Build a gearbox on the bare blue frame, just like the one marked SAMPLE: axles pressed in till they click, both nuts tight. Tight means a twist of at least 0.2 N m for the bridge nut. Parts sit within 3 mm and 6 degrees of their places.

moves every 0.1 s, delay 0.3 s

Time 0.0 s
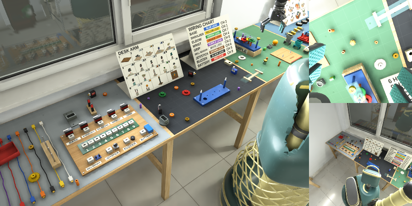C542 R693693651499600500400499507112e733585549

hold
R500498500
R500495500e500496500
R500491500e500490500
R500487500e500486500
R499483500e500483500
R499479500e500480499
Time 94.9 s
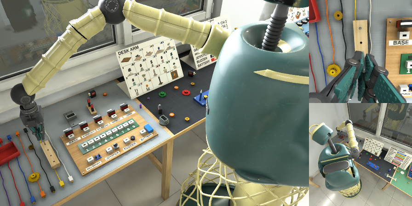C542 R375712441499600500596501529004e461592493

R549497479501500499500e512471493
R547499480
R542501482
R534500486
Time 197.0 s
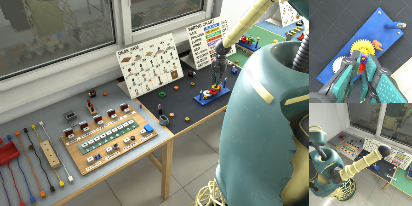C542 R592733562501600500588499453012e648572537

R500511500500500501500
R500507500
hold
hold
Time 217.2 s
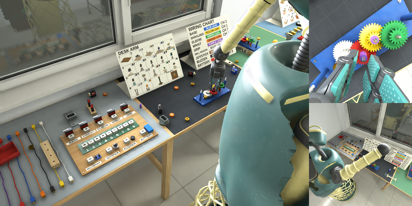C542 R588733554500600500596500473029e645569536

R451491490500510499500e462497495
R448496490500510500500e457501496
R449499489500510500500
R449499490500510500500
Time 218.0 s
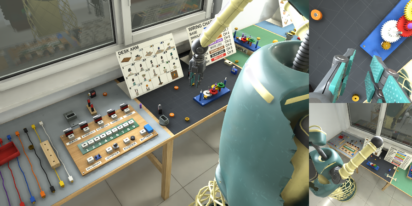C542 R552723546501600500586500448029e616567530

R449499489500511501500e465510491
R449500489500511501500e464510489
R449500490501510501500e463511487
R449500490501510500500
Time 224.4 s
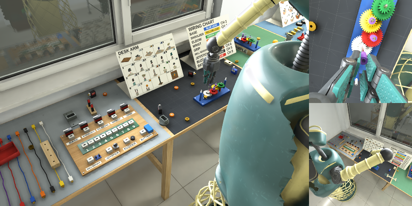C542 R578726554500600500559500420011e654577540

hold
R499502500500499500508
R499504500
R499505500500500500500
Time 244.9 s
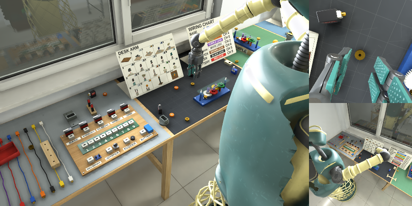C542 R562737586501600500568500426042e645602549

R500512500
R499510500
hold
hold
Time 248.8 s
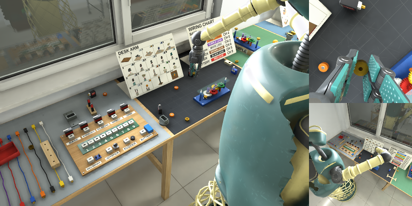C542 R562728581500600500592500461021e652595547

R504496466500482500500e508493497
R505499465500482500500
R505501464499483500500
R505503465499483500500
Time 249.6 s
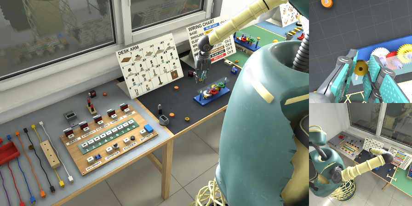C542 R567724551500600500599500514021e657588544

R500508495500496499500e496505502
R500504499
hold
hold
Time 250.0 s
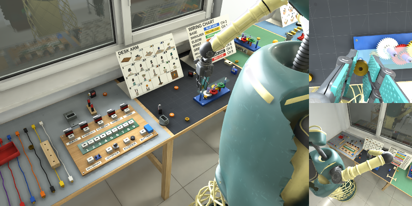C542 R568728544500600500596500529021e656590545

hold
R500502500
R500503500
R500504500
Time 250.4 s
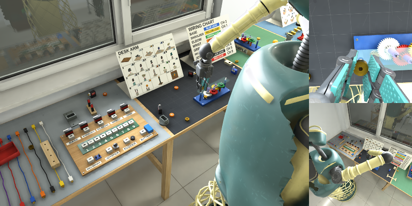C542 R568728544501600500596499529021e656590545

R500503500
R500503499
R500503499
R500504500
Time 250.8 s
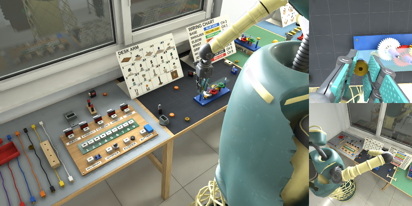C542 R568730544501600500596499529021e655591545

R499504500
R499503500
R500503500
hold
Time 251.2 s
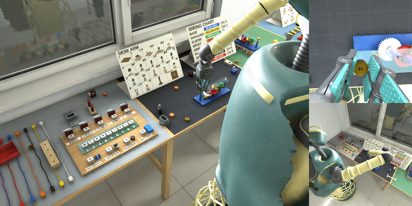C542 R568732544501600500596499528021e655592546

hold
hold
R499489500
R499479501500501500500
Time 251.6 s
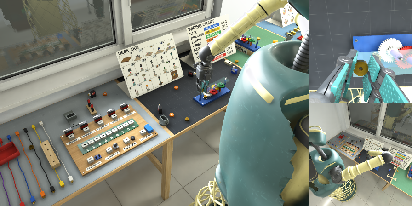C542 R568733544501600500596499528021e654592546

R499478507500505500500e511491496
R498484515500510500500
R496490526500515500500
R494493534500518500500
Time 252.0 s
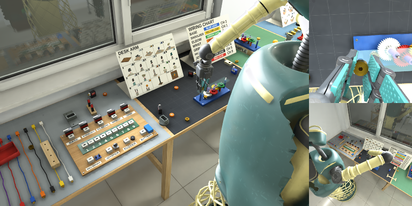C542 R568727545500600501596499527021e657588544

R494496536500519500500e499505502
R495498536500519500500e498508503
R495500537500519500500e494507503
R494502537501519500500e491509504
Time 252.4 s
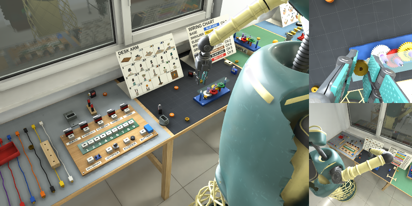C542 R565722559501600500600499500021e657589545

R494507536501519500500
R495512534501519500500
R496520530501519500500
R496526523501519500500
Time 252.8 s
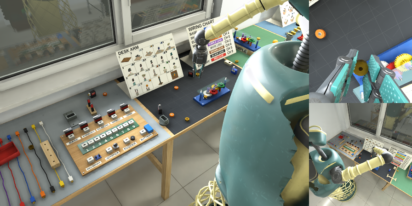C542 R563724575501600499596499471021e654594546

R498533515501517501500e487522506
R499538507501514501500e488524506
R500539502501509500500e488524505
R500535500
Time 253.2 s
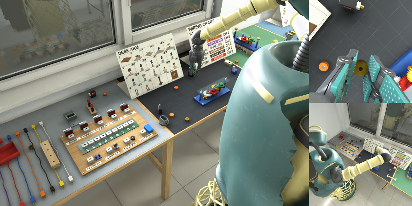C542 R562733585501600499585499447021e647602549

R500526499
R500516499
R500507499
hold
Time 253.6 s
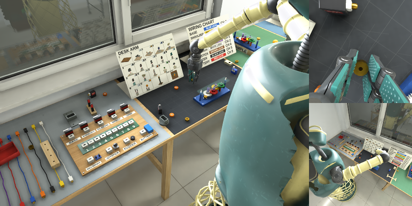C542 R562750587501600500579499439021e642611551

hold
hold
R500501500
R500503500
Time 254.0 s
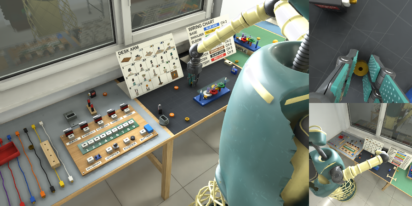C542 R562752586501600500579500439021e641612551

R500503500
R500503500
hold
hold
hold
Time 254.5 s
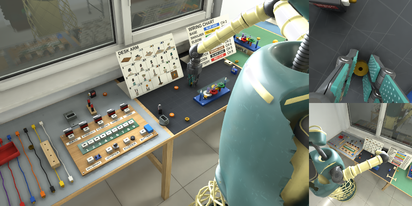C542 R562754586501600500579500439021e641613551

R499500500500500500515
R499500500500500500513
hold
hold
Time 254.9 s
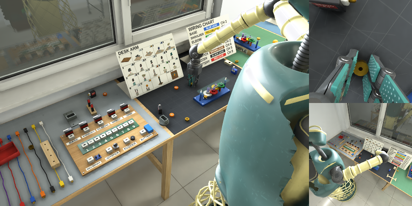C542 R562754587501600500579500439026e641613551

R500494500
R500484500
R500470499500499500508e510481497
R500458498500496500500e514476496
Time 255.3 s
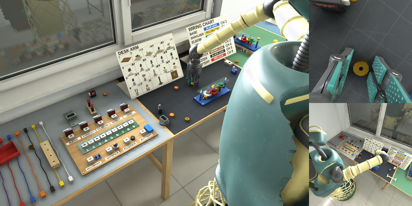C542 R562752587501600500579500439034e641613551

R499453492500493500500e514470494
R496454481499489500500e513468492
R493462470499487500500e508471492
R491473460500486499500e502474492
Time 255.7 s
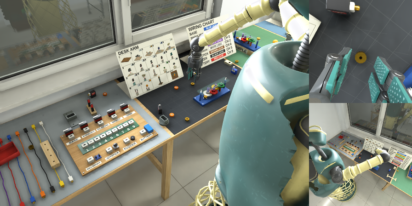C542 R561734584500600501584500445042e646602549

R490484453500485499500e497481494
R489493449499486499500e493486495
R488497448499486500500e490489496
R488499448499486500500e487490496
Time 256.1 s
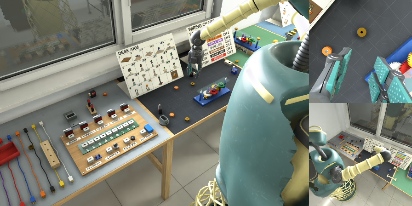C542 R558724569500600501593500462042e648590545

R489500449499486500500e484490496
R489500448499486500500e482492496
R489500448500486500500e480493496
R489501449500486500500e477493495
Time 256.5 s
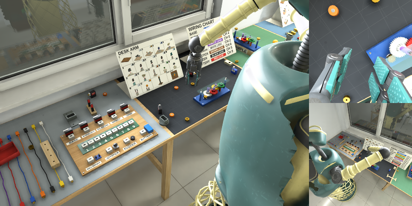C542 R553723543500600501599500485042e642585543

R489504450499486500500e474496495
R489508450499486500500e472501496
R490516454499486500500e469508498
R492526461499486500500e466516500
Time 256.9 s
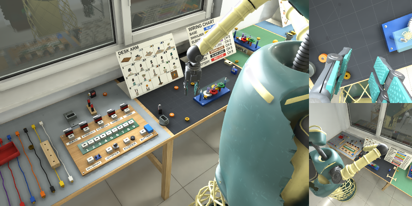C542 R548724523500600501600500504042e632582541

R494533472500488500500e470522502
R497533486500491500500
R499527495499495500500
R500518499
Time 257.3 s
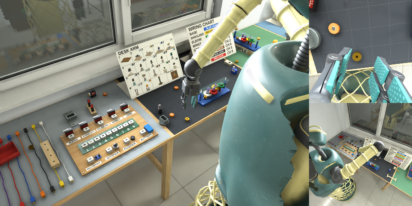C542 R545736505500600501596499526042e617588540

R500510499
R500503500
hold
R500500500
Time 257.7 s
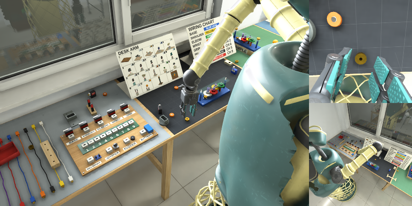C542 R544743505500600500596500529042e613594541

hold
R500504499
R500512499e497510503
R500518499e496515504
R500520500e494516503
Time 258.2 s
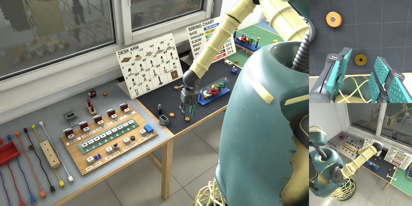C542 R544745505500600500596500529042e612594541

R500516500e495513502
R500511500
R500506500
hold
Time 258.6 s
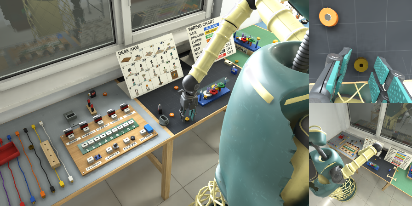C542 R545752505501600500596499529042e610601542

hold
R500500500500499500473
hold
hold
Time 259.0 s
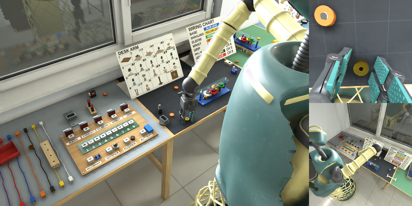C542 R545753505500600500596500529042e609602543

hold
hold
hold
R500489499500500500490
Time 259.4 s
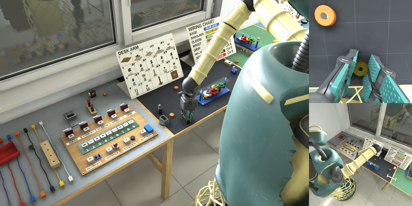C542 R545754505500600500595500530021e609602543

R500477500
R500464500e513473496
R501456502e521468496
R506453510500500500500e528466495
R511457518e535469496
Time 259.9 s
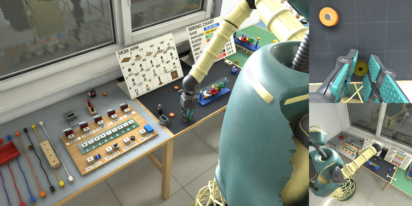C542 R545747505500600500595500530021e613595541

R517467528e541479500
R522477537e544488502
R525488543e545497504
R526496544e540503504
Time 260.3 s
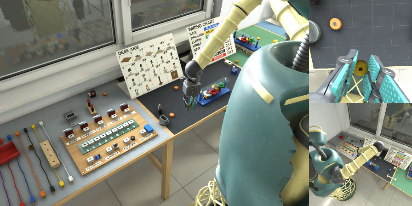C542 R548727510500600500595500530021e628582540

R526501543e536506504
R524504541e531507503
R520507535e523508503
R516509527e516509503
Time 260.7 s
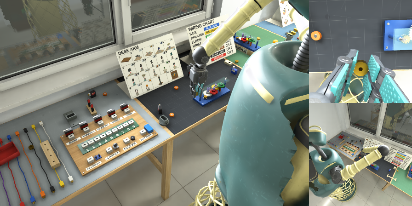C542 R559723529500600500595500530021e646582542

R509510516
R504509506
R501505502
hold
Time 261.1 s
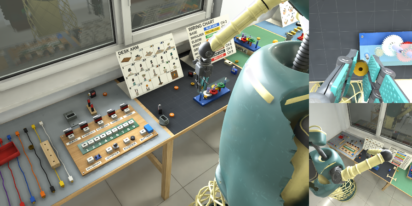C542 R568727544500600499595500530021e654586544

hold
hold
R499501499
R499503499
R500504499
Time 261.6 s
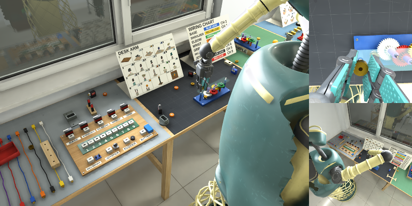C542 R568728544500600500595500530021e654587544

R500503500
R500503500
R500503500
R499503500
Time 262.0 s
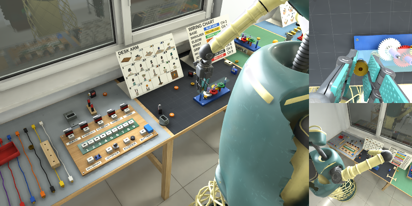C542 R568730544500600500595500530021e653588544

R499503500
R499503500
R500504500
R500500500
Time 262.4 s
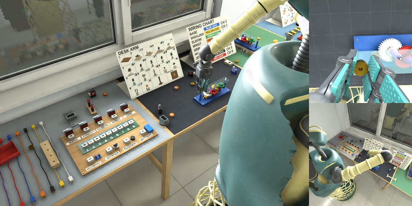C542 R568731544500600500595500530021e652588545

R499500500
hold
hold
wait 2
R499500500500503500500e494494498
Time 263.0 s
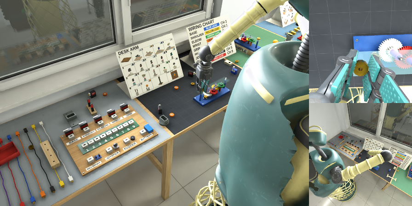C542 R568732544500600500596500530021e652589545

R499500499500522500500e479480493
R499500500501542500500
R499500500501550500500
R499500500500552500500e482486493
R499500500500552500500e481485492
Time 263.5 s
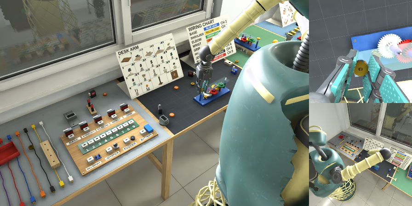C542 R568732544500600500599500488021e645583542

R500500499501552500500e480485491
R500500499501553500500
R500500499500554500500
R500500499500554500500
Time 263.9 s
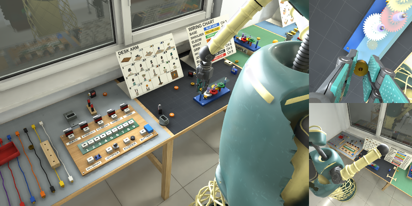C542 R568732544500600500568500427021e637576539

R500500499500555499500e468484486
R500500499500555499500
R500500499500554499500
R500500499500554499500e467488483
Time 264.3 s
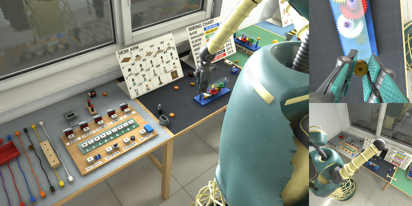C542 R568732544500600500492500400021e625569533

R500500499500555499500
R500500499500555499500
R500500499500554499500
R500500499500554499500
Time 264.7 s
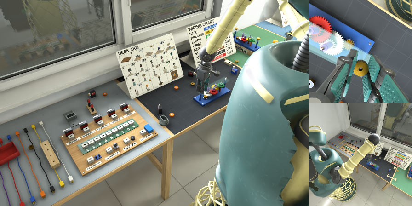C542 R568732544500600500420500439021e611563526

R500500499500554499500e476497486
R500500499500552499500
R501500499500549500500e482499489
R501500499500549500500
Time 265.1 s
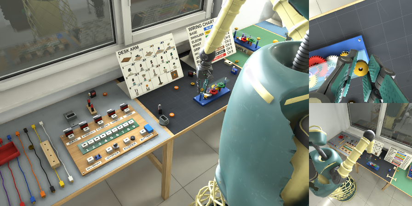C542 R568732544500600500402500519021e599561518

R500501499500551499500e481500489
R500501499500543499514
R500501499500522500510
hold
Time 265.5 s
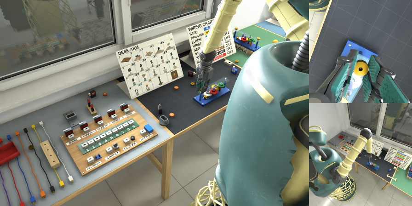C542 R568732544500600500450500586021e591560513

hold
R500499500500496499500
R500500500500488499500
R500500500500476500500
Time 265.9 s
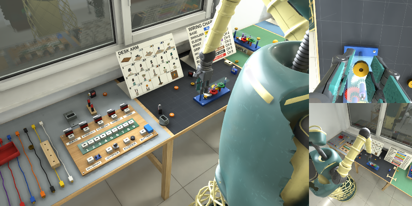C542 R568732544500600500460500592031e589560512

R500500500500462501500
R500500500499452500500
R500500500500449500500
R499500500500449500500e523503514
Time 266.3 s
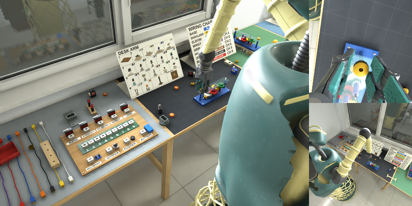C542 R568732544500600500424500564031e592560514

R500500499500448500500
R500500500500449500500
R500499500500449500500
R499499500499449500500
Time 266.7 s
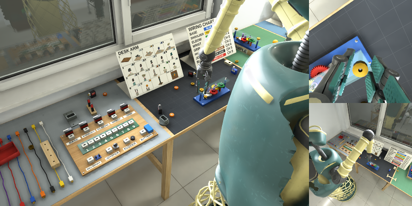C542 R568732544500600500400500490031e602561520

R500500500499449500500e533510519
R500500500500449500500e533512518
R500500500500449500500
R499500499500449500500
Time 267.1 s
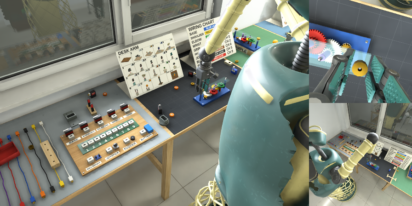C542 R568732544500600500437500422031e614565528

R499500499500449501500
R500500500500449501500e531516514
R500500500500449500500
R500500500500448500500e526517512
